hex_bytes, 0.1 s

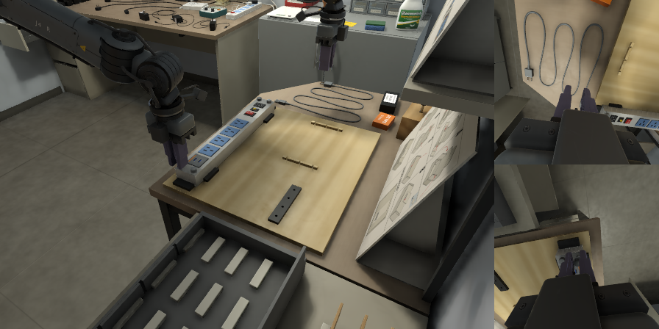R -170 458 589, 0 100 0, -86 0 51, 14. L 227 390 955, 0 100 -1, -51 0 -86, 22. Base. Camera 531, -2 63 78, 100 3 0

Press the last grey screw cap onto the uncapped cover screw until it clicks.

800808802800800800FFB800800800800800800C3E800800800
